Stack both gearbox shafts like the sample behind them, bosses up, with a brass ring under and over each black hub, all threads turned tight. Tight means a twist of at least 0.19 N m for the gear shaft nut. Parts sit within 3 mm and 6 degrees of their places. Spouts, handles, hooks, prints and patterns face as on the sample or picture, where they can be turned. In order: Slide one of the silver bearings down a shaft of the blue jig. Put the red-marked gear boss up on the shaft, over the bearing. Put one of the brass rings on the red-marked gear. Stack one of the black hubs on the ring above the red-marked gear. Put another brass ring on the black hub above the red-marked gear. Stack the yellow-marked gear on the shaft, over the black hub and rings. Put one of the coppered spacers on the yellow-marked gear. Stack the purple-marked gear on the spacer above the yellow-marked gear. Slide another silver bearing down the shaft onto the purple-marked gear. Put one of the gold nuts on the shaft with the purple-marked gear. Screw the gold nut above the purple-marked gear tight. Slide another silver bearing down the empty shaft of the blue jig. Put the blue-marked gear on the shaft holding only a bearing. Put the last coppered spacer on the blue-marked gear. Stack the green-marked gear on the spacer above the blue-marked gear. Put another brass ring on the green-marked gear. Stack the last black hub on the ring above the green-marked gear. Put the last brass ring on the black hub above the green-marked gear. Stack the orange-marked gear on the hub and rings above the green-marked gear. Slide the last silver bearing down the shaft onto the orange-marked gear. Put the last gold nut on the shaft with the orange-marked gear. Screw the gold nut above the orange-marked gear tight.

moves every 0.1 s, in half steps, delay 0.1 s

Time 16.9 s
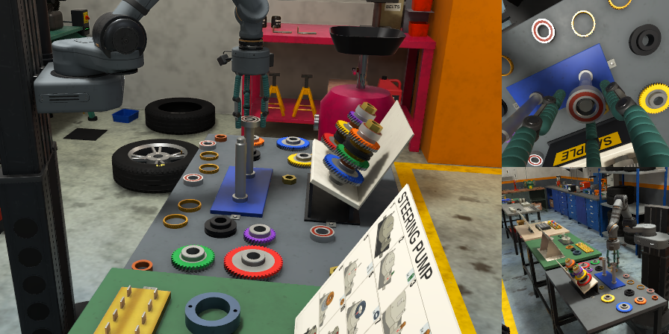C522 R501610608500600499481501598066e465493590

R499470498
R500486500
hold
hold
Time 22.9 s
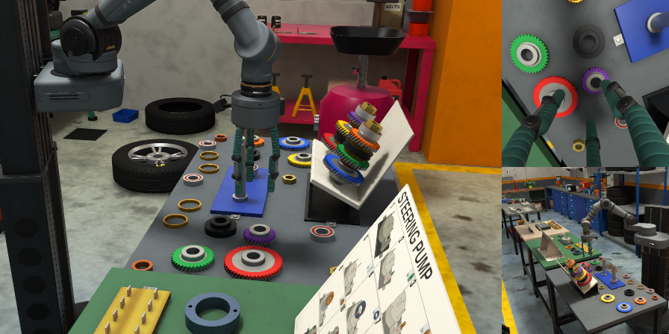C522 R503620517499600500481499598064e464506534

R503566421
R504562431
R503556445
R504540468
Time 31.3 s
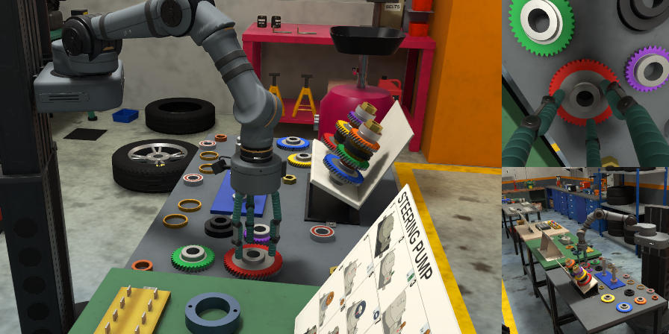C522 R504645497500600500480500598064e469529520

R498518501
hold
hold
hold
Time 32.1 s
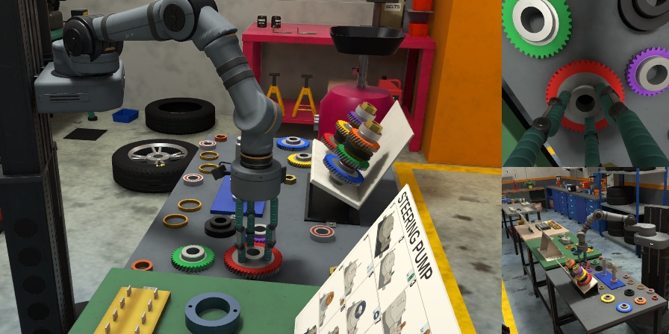C522 R504646498499600500480500598048e470530520

R499416557
R499412569
R498418578501500502500
R497422579
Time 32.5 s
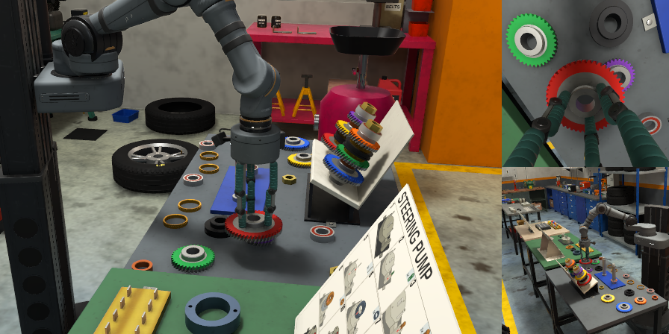C522 R504631510500600499481501598047e467516528

R498422581e478444554
R497422579e473448552
R495424580
R497424579
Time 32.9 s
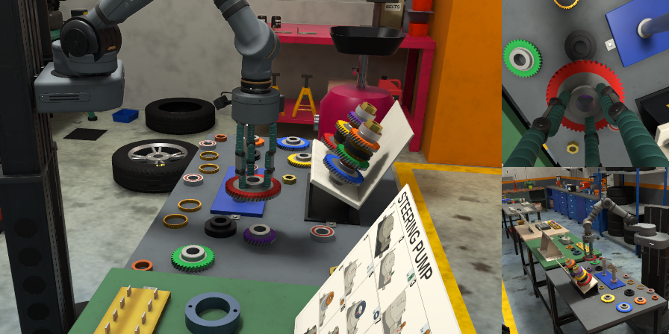C522 R503616527500600500481500598047e463503539

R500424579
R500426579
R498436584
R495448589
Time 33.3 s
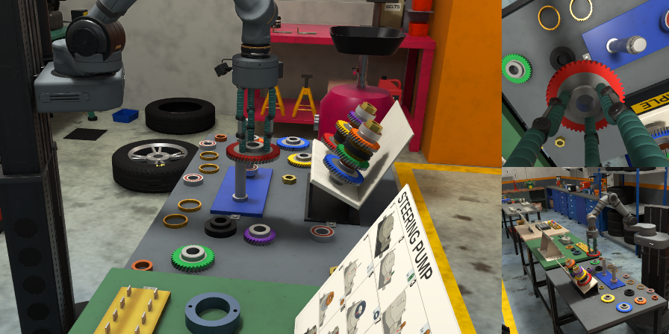C522 R503601544500600500481500598047e457492551

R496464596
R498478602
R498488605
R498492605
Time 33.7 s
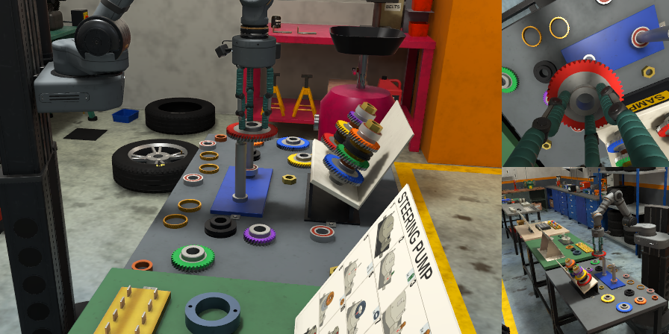C522 R502595564500600499481501598038e454487562

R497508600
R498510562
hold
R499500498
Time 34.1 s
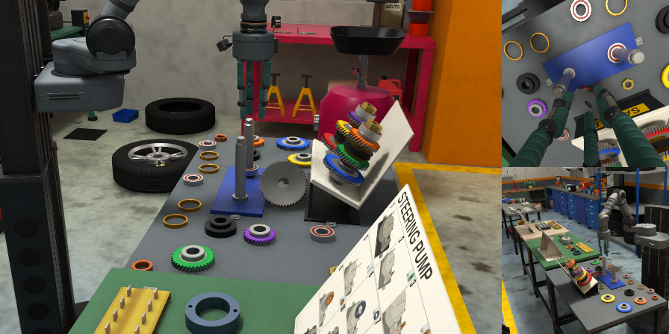C522 R502596581500600499481501598038e456486572

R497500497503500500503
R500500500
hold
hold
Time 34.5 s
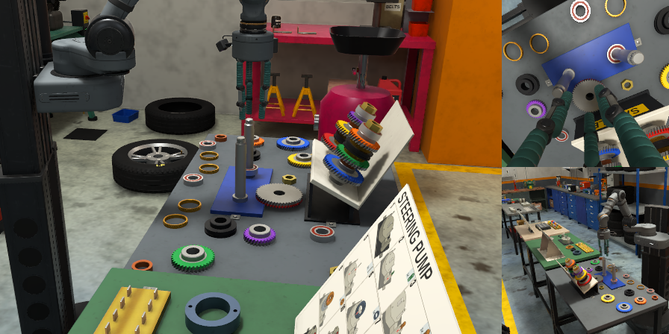C522 R501596581500600500481500598041e456486571

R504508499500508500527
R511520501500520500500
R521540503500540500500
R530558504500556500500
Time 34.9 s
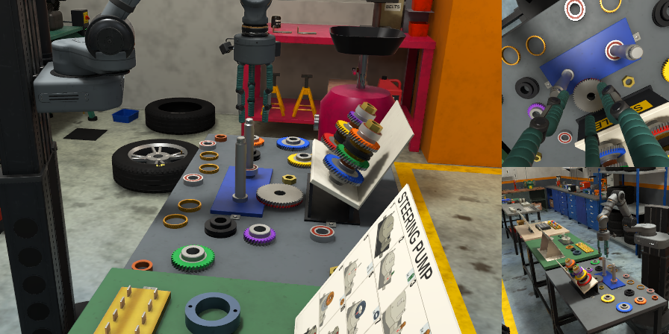C522 R504601581499600500496500600060e460489572

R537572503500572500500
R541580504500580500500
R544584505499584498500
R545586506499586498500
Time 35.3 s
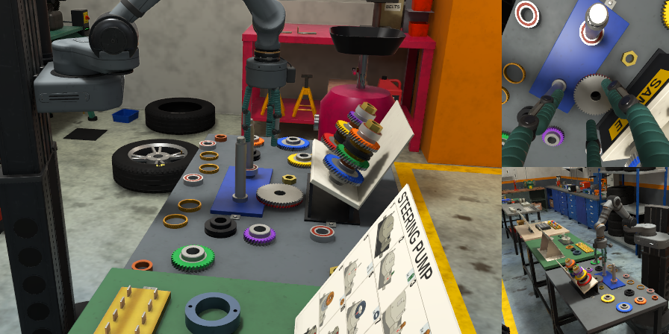C522 R511615582499600500544500590068e471496574

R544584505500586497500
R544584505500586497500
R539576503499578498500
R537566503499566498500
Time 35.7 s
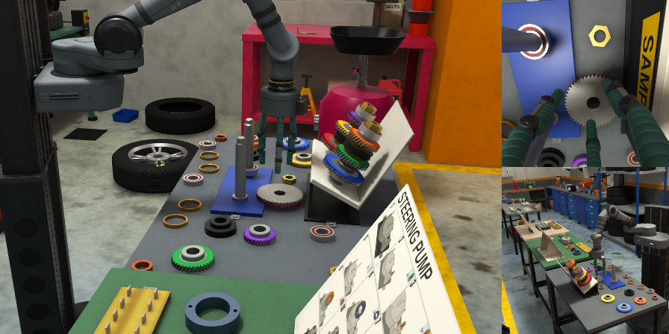C522 R520633583499600500588501547068e485510577

R525546502499546496500e521546503
R514528501499528496500
R507510499500514497500
R503502500
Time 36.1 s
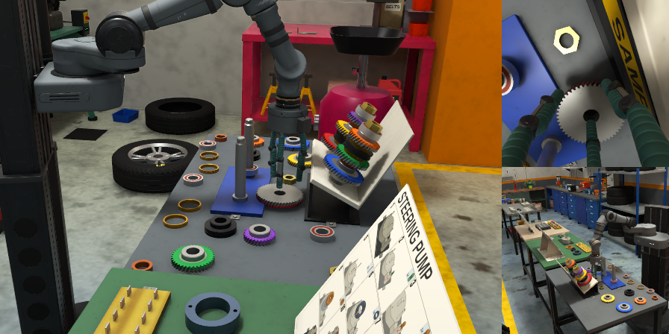C522 R525642583499600500598501518068e491520578

hold
R500500500
R500500500
R501510502
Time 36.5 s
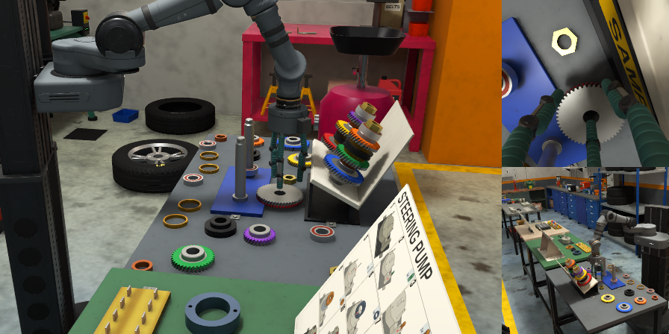C522 R525642584500600500599500517068e491520578

R501520502
R503528500
R502532499
R500530500
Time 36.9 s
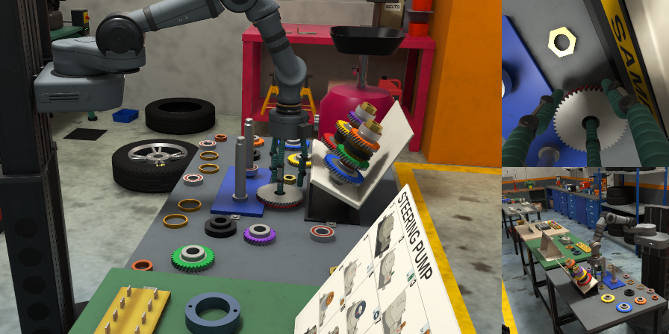C522 R525647584500600500598500517068e492523579

R501522502
R498512501
hold
hold
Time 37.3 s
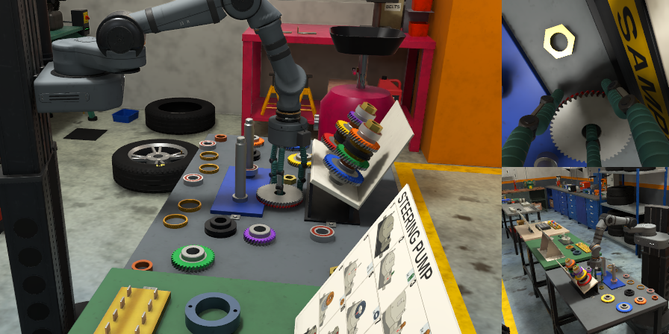C522 R525651584500600500598500517068e494527579

R502500499500500500472
hold
hold
hold
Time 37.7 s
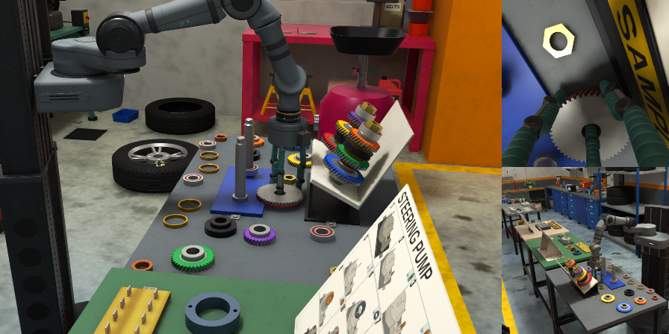C522 R525651584500600500598500517058e494527579

hold
hold
hold
hold
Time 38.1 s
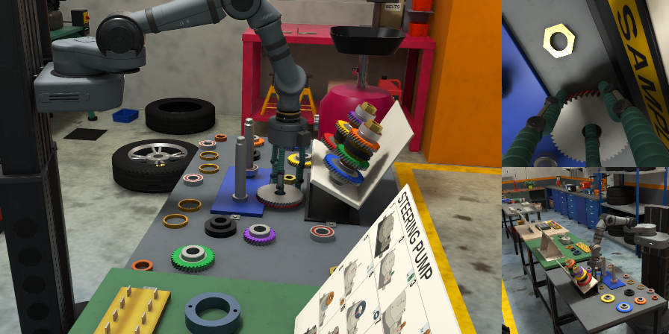C522 R525651584500600500598500517056e494527579

hold
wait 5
R498496501
R498492501502500499500
R501484502507500496500
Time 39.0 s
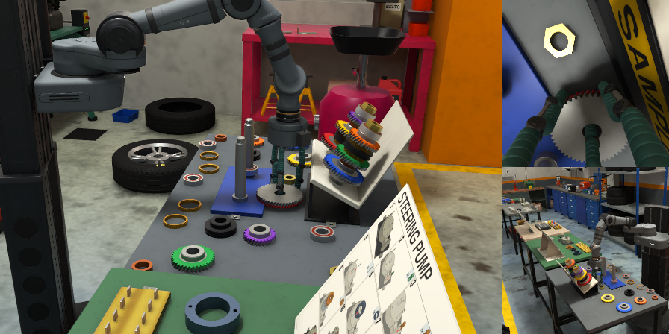C522 R525651584500600500598500517056e494527579

R501474502513498494500
R501468502519498494500
R500464500523498493500
R502462499526498491500
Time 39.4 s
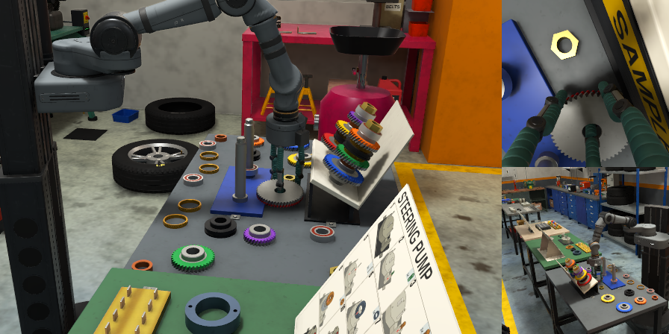C522 R525647585504599513598494518056e491525573

R500452497528498489500
R499454498531498490500
R500460500531498490500
R500468500531498490500
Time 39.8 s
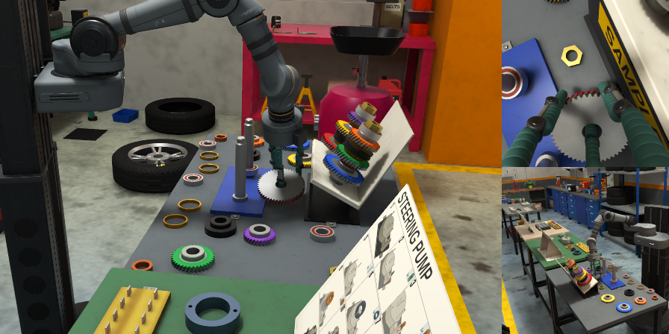C522 R525640585511593536597482517056e482524560

R502466499531498490500
R499468498531498490500
R499470496531500490500
R499472496532500491500
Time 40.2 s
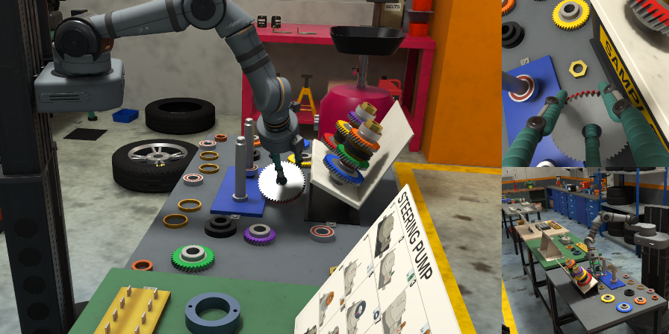C522 R525636585518580557595470513056e476529548

R500472494533498490500
R500474494532498488500
R500476494531500490500
R499478493532502491500
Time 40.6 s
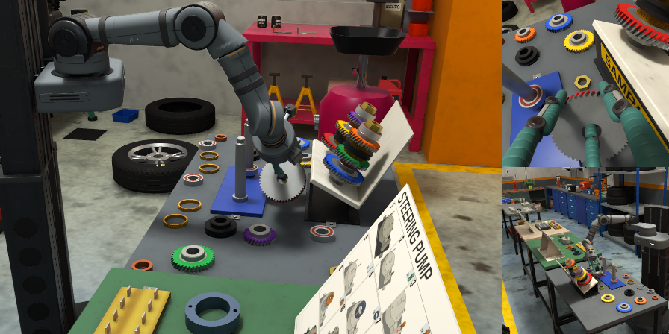C522 R525632584522562575592461505056e474538538

R499480493532500491500
R498482491533500490500
R499482493533500490500e488574474
R498486494532502491500
